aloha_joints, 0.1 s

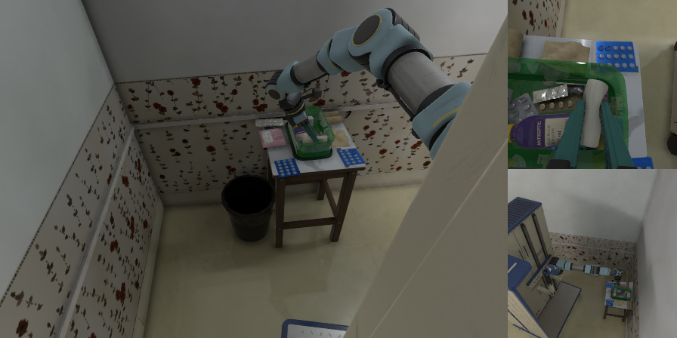R joints 83 83 38 61 -75 74 -40, 313 -763 544, -51 -9 -85, -19 98 1, 20. Torso joints 515. Camera 394 72 1185, 12 -71 -69, -99 -13 -4
[1.450, 1.442, 0.655, 1.061, -1.311, 1.298, -0.695, 0.25, 0.515]

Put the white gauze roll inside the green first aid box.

[1.450, 1.442, 0.655, 1.062, -1.312, 1.297, -0.693, 0.24, 0.515]
